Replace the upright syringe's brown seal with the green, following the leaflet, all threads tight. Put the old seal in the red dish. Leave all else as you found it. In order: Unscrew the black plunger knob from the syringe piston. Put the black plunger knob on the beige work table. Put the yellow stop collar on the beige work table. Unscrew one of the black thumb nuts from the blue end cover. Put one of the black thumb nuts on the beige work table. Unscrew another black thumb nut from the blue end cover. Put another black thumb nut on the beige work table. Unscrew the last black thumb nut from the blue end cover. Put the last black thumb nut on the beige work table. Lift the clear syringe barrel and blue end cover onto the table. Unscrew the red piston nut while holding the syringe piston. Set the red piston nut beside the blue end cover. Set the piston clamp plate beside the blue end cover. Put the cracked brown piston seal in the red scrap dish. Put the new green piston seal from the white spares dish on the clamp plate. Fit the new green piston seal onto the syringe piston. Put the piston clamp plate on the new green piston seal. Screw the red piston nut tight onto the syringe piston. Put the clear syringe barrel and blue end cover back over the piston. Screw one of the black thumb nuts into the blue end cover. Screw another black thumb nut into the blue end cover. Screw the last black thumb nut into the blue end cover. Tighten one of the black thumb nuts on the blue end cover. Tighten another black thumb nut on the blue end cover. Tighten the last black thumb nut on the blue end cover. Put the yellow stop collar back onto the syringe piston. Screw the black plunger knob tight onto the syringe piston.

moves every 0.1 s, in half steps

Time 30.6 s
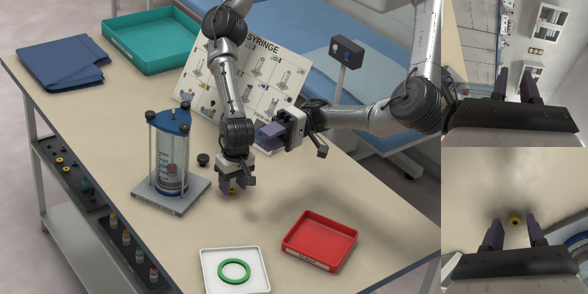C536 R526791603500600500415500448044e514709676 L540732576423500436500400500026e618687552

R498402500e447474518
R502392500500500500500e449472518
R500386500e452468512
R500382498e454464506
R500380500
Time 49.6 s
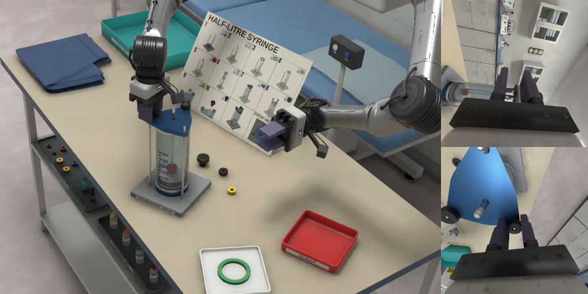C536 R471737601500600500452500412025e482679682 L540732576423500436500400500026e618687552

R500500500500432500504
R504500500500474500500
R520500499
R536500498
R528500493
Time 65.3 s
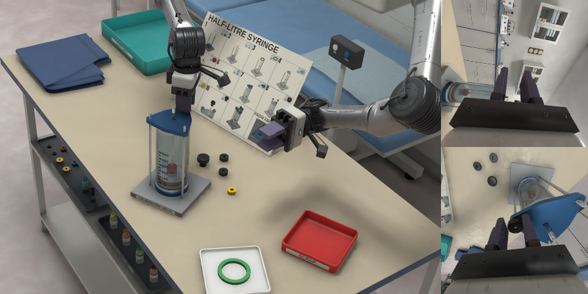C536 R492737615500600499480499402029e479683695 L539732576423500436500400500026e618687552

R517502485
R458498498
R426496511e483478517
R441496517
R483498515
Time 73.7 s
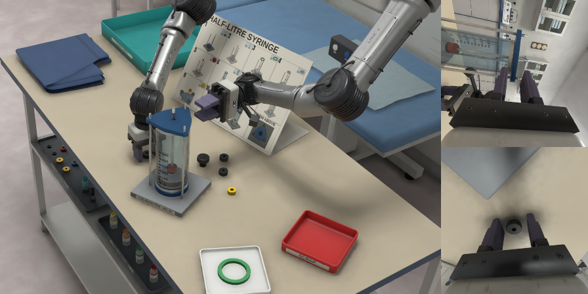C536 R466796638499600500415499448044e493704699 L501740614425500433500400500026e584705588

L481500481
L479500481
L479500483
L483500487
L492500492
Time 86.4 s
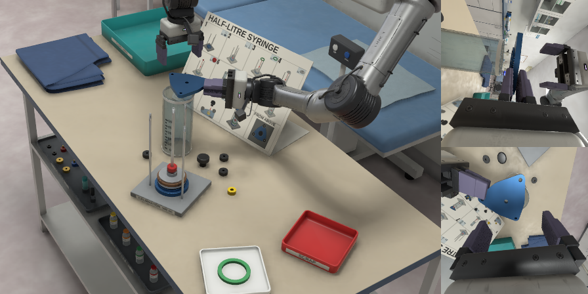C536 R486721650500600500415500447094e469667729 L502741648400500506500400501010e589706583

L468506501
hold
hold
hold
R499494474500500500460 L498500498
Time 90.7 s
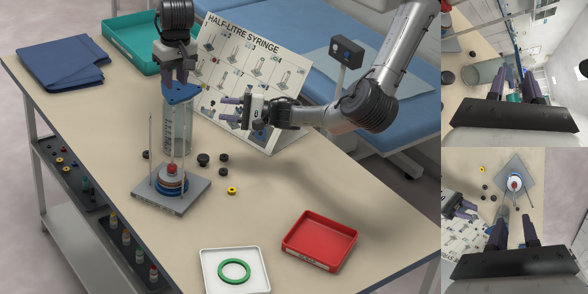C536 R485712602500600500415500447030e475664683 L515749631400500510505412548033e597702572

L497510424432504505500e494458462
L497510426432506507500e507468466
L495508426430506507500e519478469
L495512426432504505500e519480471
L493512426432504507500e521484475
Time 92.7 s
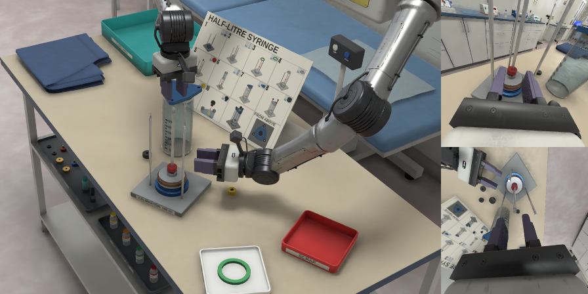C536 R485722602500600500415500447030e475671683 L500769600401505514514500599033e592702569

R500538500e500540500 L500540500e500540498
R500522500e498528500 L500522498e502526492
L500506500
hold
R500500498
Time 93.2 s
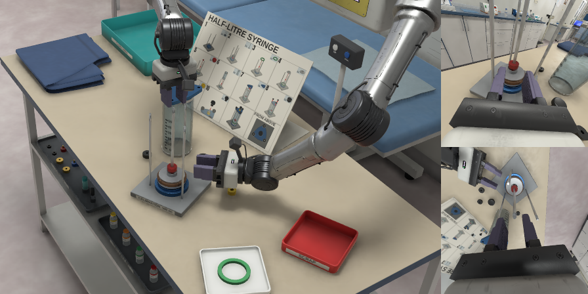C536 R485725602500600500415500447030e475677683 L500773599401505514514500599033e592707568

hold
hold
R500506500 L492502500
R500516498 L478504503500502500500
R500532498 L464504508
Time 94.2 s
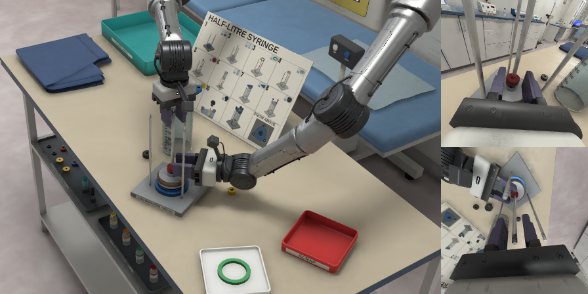C536 R486739602500600500415500447030e478684683 L487774602401505515515500599033e583709577

R500530500 L470500505
L486500503
hold
R500500500500500500470 L500500500500500500480
hold
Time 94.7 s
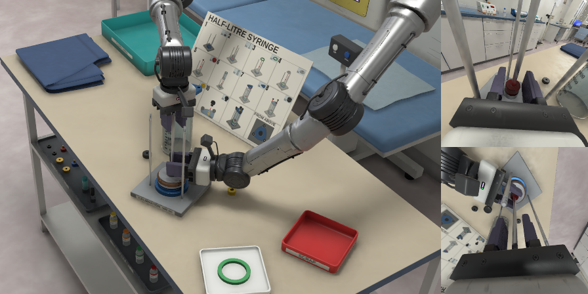C536 R486743601500600500415500447030e479686682 L483773602401505515515500599033e580710580

hold
hold
hold
hold
hold
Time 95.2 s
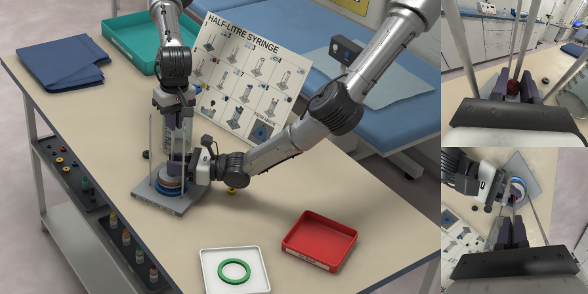C536 R486743602500600500415500447007e479686683 L483773602401505515515500599024e580710580

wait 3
R500504500
R500510500
R500516500
R500522500 L500500500500498500500
L502502498500486500500
R502524502 L502502498500474500500
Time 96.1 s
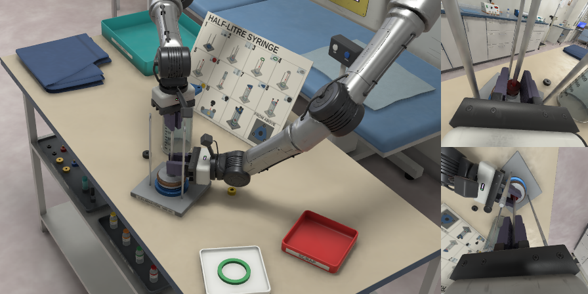C536 R485743601500600500415501447007e479686682 L482773602401505509509500600024e581710580

L502502498500468500500
L504500498500466500500e509520518
L504500498500466500500
L504500498500466500500
L504500498500466500500
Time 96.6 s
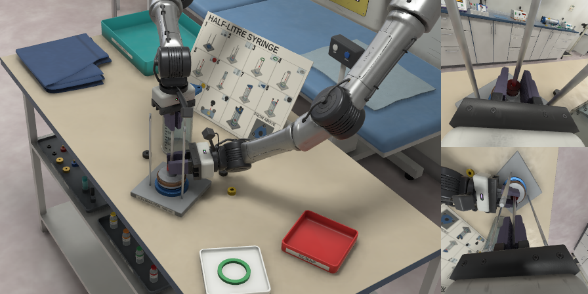C536 R485743601500600500415500447007e479686682 L482773601403505478478500598024e583716585

L504502498500468500500
L504502498500480500500
R502522502
R502512502
R502502504500508500500
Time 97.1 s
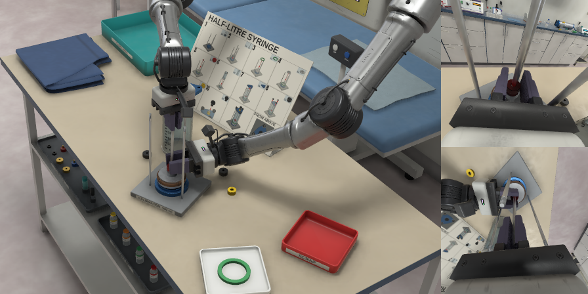C536 R485743601500600500415500447007e479686682 L482773601406505467467500594024e583719589

R502500502500546500500
R502498502500586500500e502508502
R500498500500608500500
R500498502500612500500
R500498500500612500500
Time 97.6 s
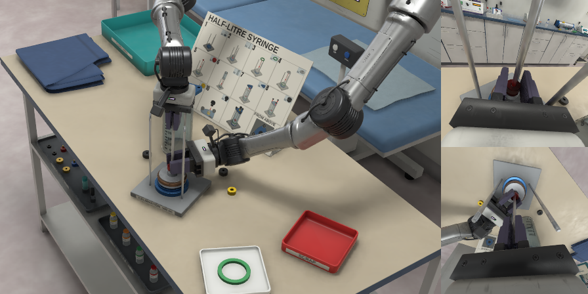C536 R486743602500600500404500526007e480689683 L483773601406505467467500594024e583719589

R500498500500604500500
R500498500500568500500
L500502498500500500510
L500502498500500500505
hold
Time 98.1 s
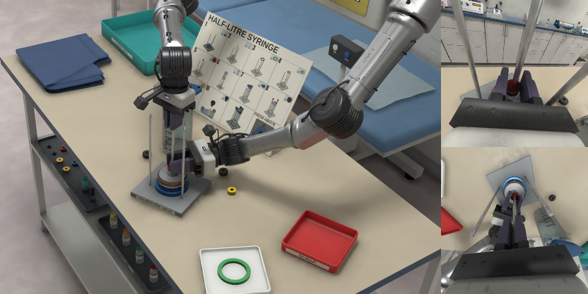C536 R486743602500600500421500562007e481692683 L483773601406505467467500594027e583719589

hold
L500500500500502500500
L498500502500518500500
L496498502500534500500
L496498500500542500500
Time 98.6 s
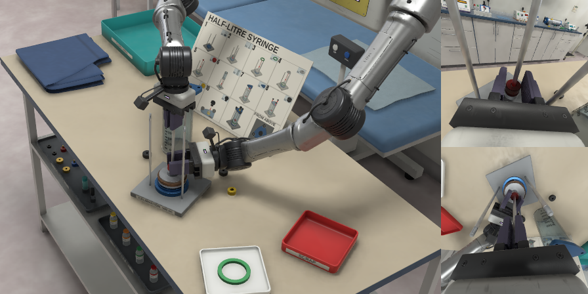C536 R486743602500600500421500562007e481692683 L483773601402505482482500598029e583717586

L498500504500540500500
L512500509500524500500
L524500511500510500500
L522502499e509494482
Re496492498 L505502488e498492492
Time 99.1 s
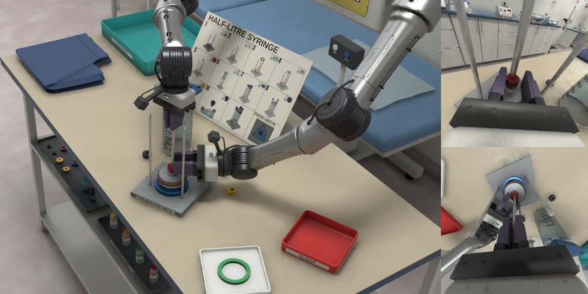C536 R486743602500600500421500562007e481692683 L486774602400505498498500600029e585713580

L469498485
L448498492
L456498506500498500500
R500500500 L485498515
L527500515
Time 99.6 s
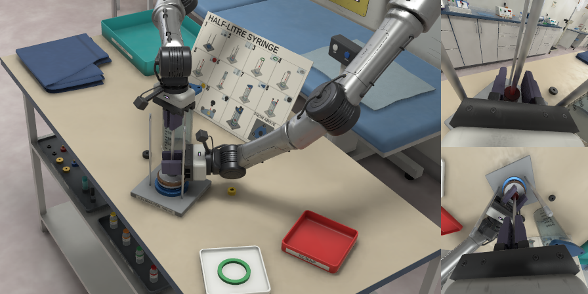C536 R486743602500600500421500562007e481692683 L479773603400505497497500600030e580713585

L552500506
L546502496
L515502487
L473500487
L448498494
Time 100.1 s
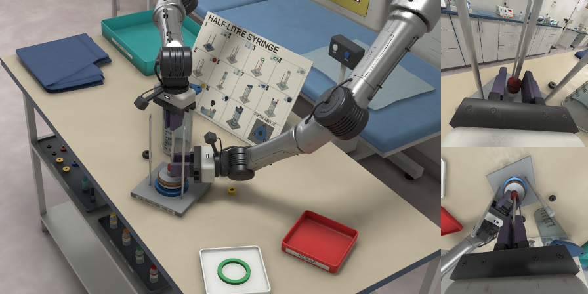C536 R486743601500600500421500562007e481691683 L484774601400505497497500600030e584713581

L456498506
L487498515
L529502515
L552500508
L546502496e525494467
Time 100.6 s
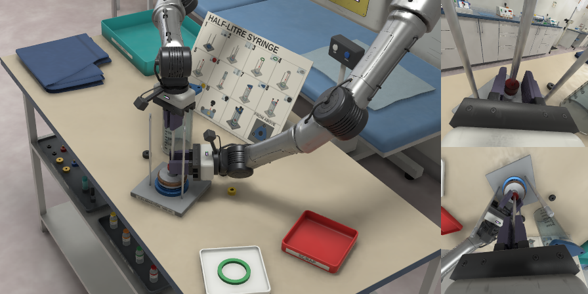C536 R486743602500600500421500562007e481692683 L485773603400505497497500600029e584714581

L515502487e505492484
L471500485e481496513
L448498494e465500535
L458498508
L485498515
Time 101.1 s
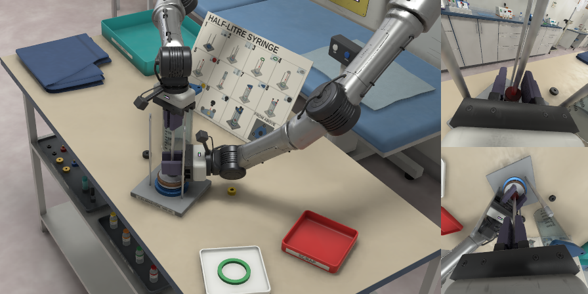C536 R486743602500600500421500562007e481692683 L478773602400505497497500600029e580713584

L514502509
L528500499
L522500497
hold
L500500500
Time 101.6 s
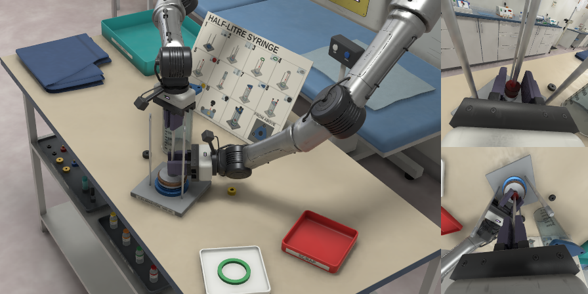C536 R486743602500600500421500562007e481692683 L482773602400505497497500600029e582713582

hold
hold
hold
L514500503
L526500507
L522500497
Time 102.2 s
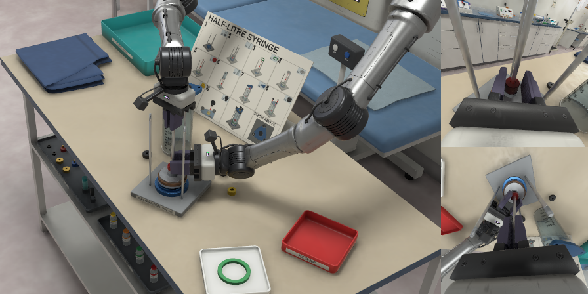C536 R486743602500600500421500562007e481692683 L485773603400505497497500600029e584713580

L503500488
L471498485
L448498494
L456498506
L485498517
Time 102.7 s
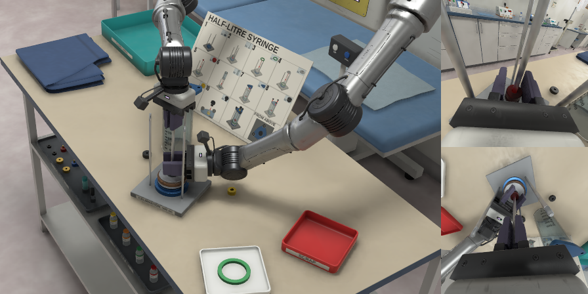C536 R486743602500600500421500562007e481692683 L479773601400505497497500600029e580713584

L529502515
L554502508
L546502496
L515502487
L473500485
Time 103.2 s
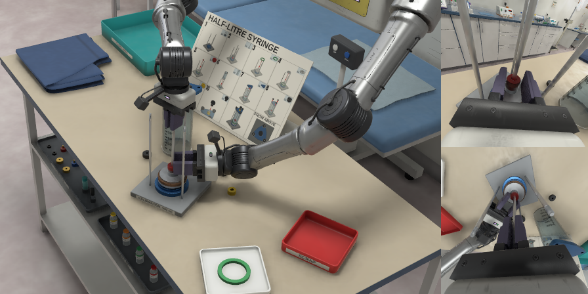C536 R486743602500600500421500562007e481691683 L486773602400505497497500600029e585713579

L448498494
L456498508
L485498517e485498515
L529502515e513498483
L552500506e532498463
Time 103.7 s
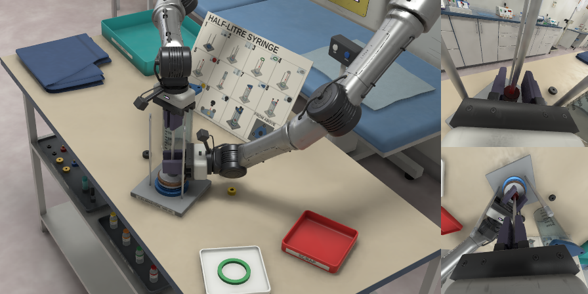C536 R486743602500600500421500562007e481692683 L480773603400505497497500600030e581713583

L546500496
L515502487
L473500485
L448498492
L456498508
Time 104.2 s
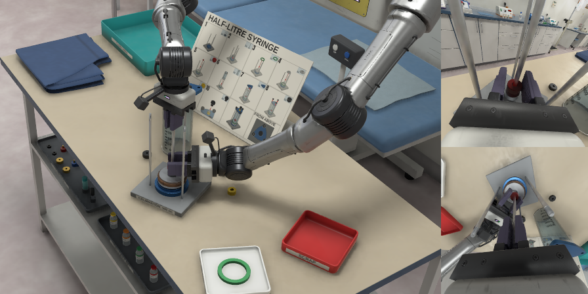C536 R486743601500600500421500562007e481692683 L481773601400505497497500600030e581713582

L487498517
L529500515
L552500506
L544502496
L515502487
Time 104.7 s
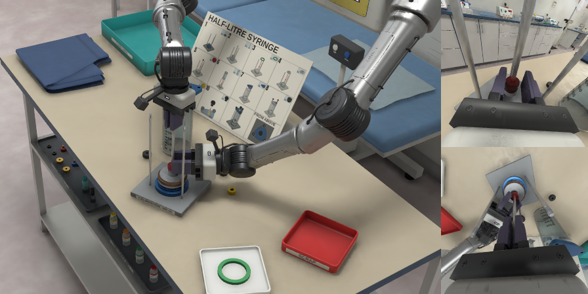C536 R486743602500600501421500562007e481692683 L485773603400505497497500600029e585713579

L473500485
L448498494
L456498506
L487500517
L529502515e513498483
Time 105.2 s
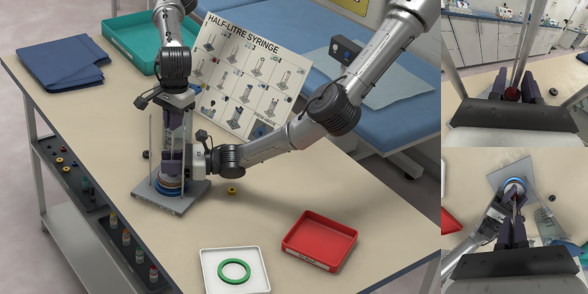C536 R486743602500600500421500562007e481692683 L478773602400505497497500600030e580714584

L552500508
L544500496
L517502487
L473500485
L448498494
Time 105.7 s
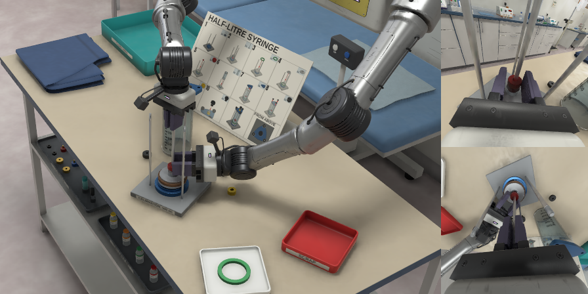C536 R486743602500600500421500562007e481692683 L485773601400505497497500600030e583713580

L456498508
L487500515
L514502509
L526500499
L524498495
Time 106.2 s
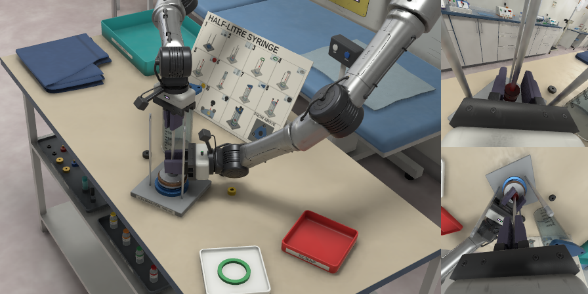C536 R486743602500600500421500562007e481692683 L480773603400505497497500600029e582713582

L514496497
L504494500
hold
hold
L500500500500500500483
hold
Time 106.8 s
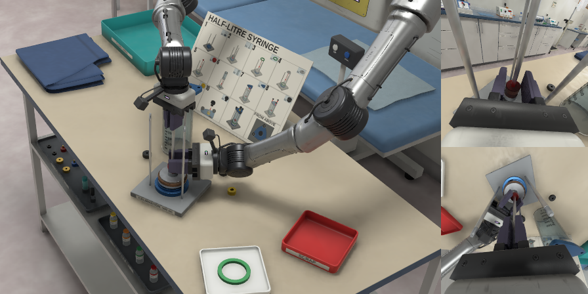C536 R486743602500600500421500562007e481692683 L483772602400505497497500600029e583713580

hold
hold
hold
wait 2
L500498500
L500494500
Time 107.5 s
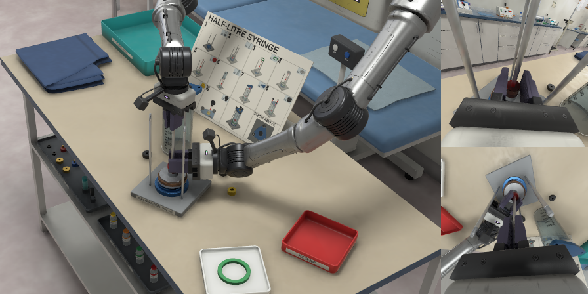C536 R486743602500600500421500562007e481692683 L483772602400505497497500600024e583713580

L500492500
L500492500
hold
hold
hold
R500498500500500500526
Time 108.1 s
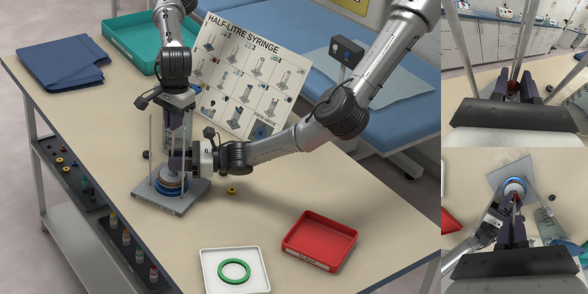C536 R486743602500600500421500562007e481692683 L483770602400505497497500600024e584712579

hold
hold
hold
hold
R500502500
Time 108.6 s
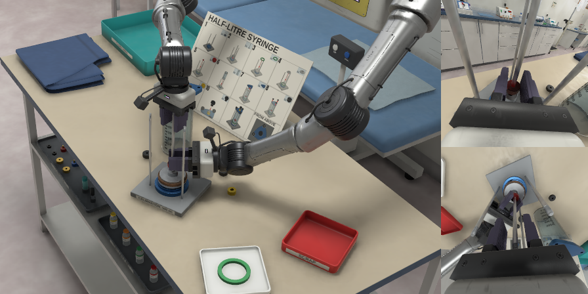C536 R486743602500600500421500562033e481691683 L483770602400505497497500600024e584712579

R500486500
R500460500
R496430500500498500500 L500492500
R490408504500494500500 L500478500
R475414517500478500500 L500462498
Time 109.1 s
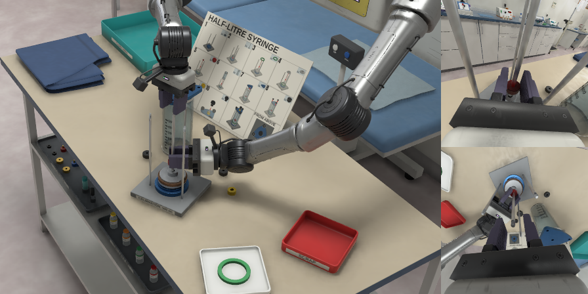C536 R484727602500600500419500559033e478686684 L483768602400505497497500600024e584711578

R451442534500454500500 L498448500e503470468
R434474547500436500500 L498438500e500464464
R428488551500430500500 L500432502
R428492551502430500500 L500428500
R428492549502430500500 L500426500
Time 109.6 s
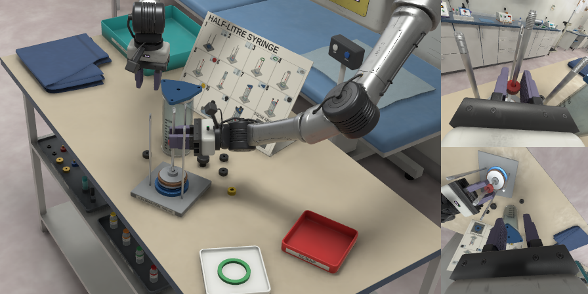C536 R469721613500600500401500511033e471678695 L483752602400506497497500600024e586703568

R426492549500430500500 L498426498
R426490551500430500500 L498426500e501456468
R434492547500436500500e486476539 L500426500e499454470
R444494538500444500500 L500428500e499454474
R461496528500462500500 L500428498
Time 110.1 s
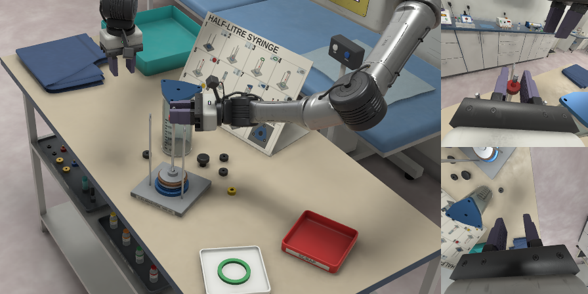C536 R450719626500600500413500451033e468673705 L483731602400505497497500600024e586692560

R483498513500482500500 L500426500
R496500502 L499432516500502500500
L498442540500504500500
L495460568500506500500e467482515
L496484590500506500500e457500532
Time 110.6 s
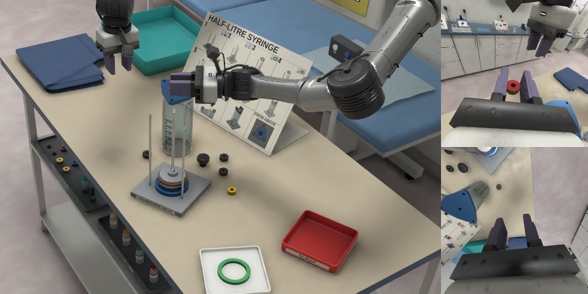C536 R449719627500600500415500447033e467672706 L482717612400506500500500600024e583683558

L496502602500508500500e452514544
L496510604500508500500e454522550
L496522594500508502500e460530552
L497548580500506500500
L498568554500504500500
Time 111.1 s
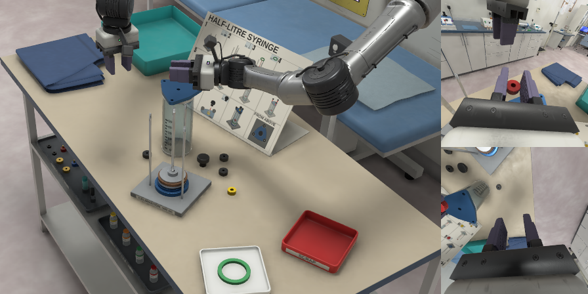C536 R449719627500600500415500447033e467672706 L481724636400505506506500600024e573690571

L501574526
L500564506
L500550500
L500536500
L500530500
